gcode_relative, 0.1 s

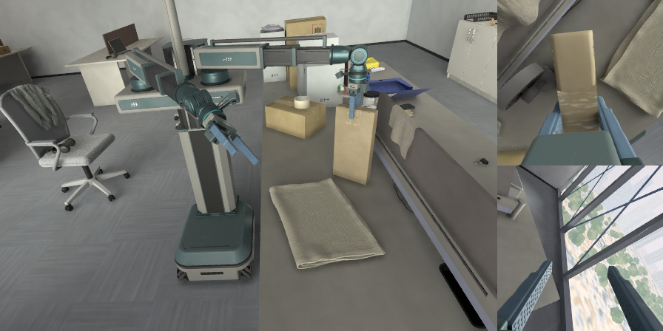R 829 356 493, 78 55 -30, 58 -46 67, 78. L 257 766 326, 0 0 -100, 77 -63 -1, 40. Camera 1442 432 848, -84 -10 -53, -5 99 -10

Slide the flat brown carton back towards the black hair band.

T2 G91 G1 X13.7 Y7.9 Z-0.1 A-0.1 B0.2 C1.2 S33.9
